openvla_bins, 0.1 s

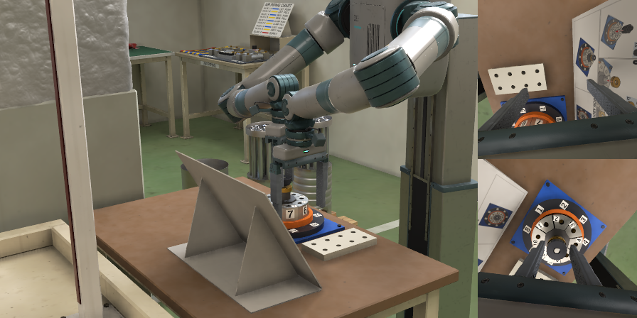R 126 57 1889, 3 96 28, 51 -26 82, 54. L 150 121 1676, 2 96 29, -82 18 -55, 128. Base. Camera 725, -3 -96 -28

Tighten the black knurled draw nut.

128 129 128 127 95 118 107 128 128 128 128 128 128 255 128 128 128
